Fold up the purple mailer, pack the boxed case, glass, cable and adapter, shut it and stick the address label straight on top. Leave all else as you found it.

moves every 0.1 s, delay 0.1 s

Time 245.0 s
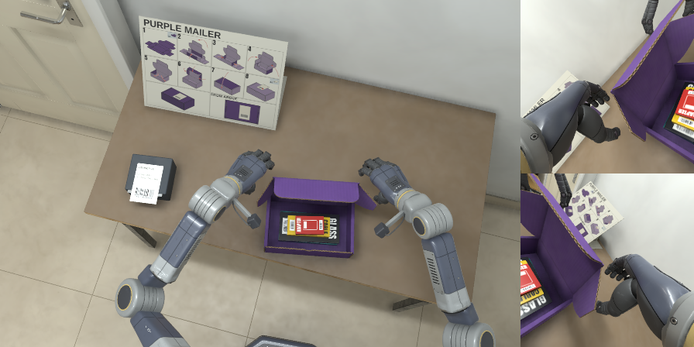C572 R569827351486597522455474585060t515509624i521585625m504585625r487585622l473587609e617817253 L497827356517596520442527423061t515491624i521415625m504415625r488414622l473413609e425822277

hold
L501500498
hold
hold
hold
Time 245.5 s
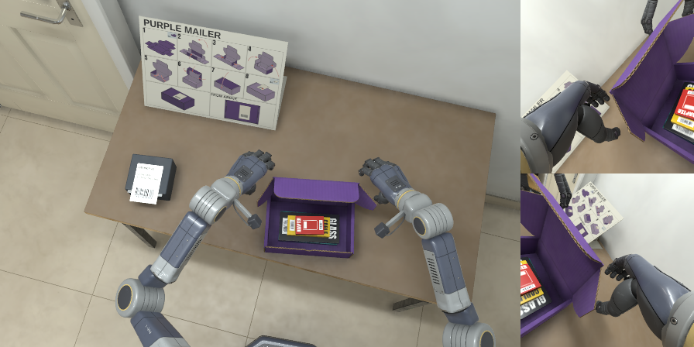C572 R569827351486596522454474585060t515509624i521585625m504585625r487585622l473587609e617817253 L497827356517596520442527423061t515491624i521415625m504415625r488414622l473413609e425822277

R490500493501499501500 L508499492500499499500
R480500488502499501500 L518500485501500498500
R475500486 L523500481
R474501486502500501500 L523500481502500499500e506505500
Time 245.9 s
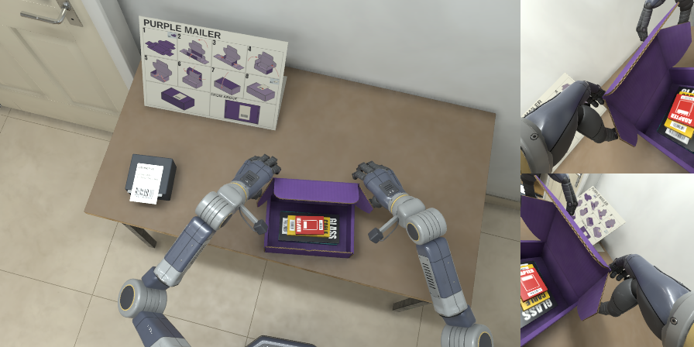C572 R563827348485596524454472584060t514509624i521585625m504585625r487585622l473587609e617819252 L502827352519596521443528423061t515491624i521415625m504415625r488414622l473413609e426824276

R478503485505498504500 L518503481505501496500e502512492
R485506483508496506500 L511506481507503493500
R493509481510495508500t503501501 L504509481509505490500
R498512480512494509500e495533464 L499511480511507489500
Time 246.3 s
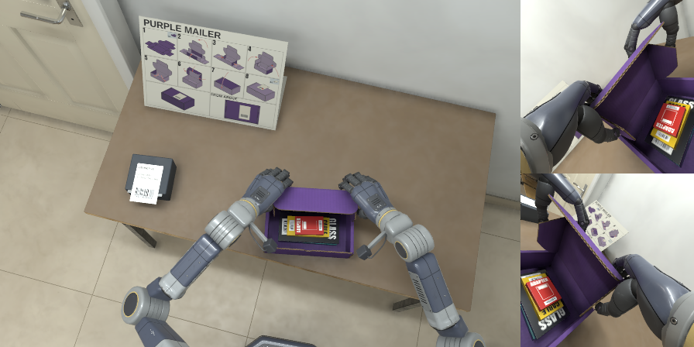C572 R555829341477592531453461579061t513508624i521585625m504585625r487585622l473587609e615826248 L509829344527592528443539428062t514492624i521415625m504415625r488414622l473413609e427830272

R500514481513492510500 L497513481511509488500
R501514483512490510500t504502500 L496515483510510488500t502499500
R501516485510489510500t502503500i500498500m500499500r500494500l500494500 L496516486508511489500i500501500
R502517488509488510500t501507500i500495500m500498500 L496516488507512489500
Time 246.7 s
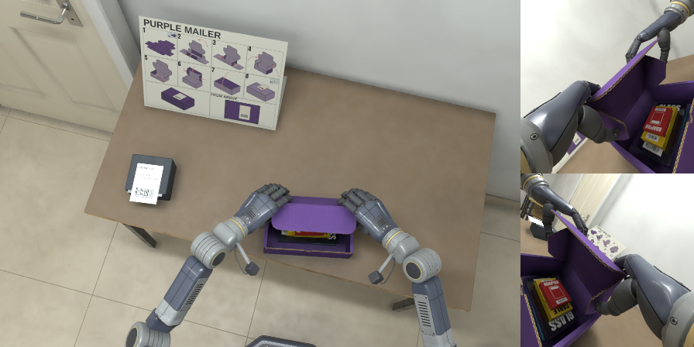C572 R555834334459580543451441564061t514509625i521585625m504585625r487585622l473587609e612841231 L509834337547580537442560444062t514491624i521414625m504415625r488415622l473413609e427844252

R502517490508487509500t500511500i500492500m500497500 L495517490507513490500t502499501
R502515491507487508500t500507500i500495500 L496515492506513491500i500502500
R501509495505491505500i500495500m500497500r500497500l500497500 L498508495503509494500
Rt501501500r500496500l500496500 L499502498501503498500i500501500r500503500l500503500
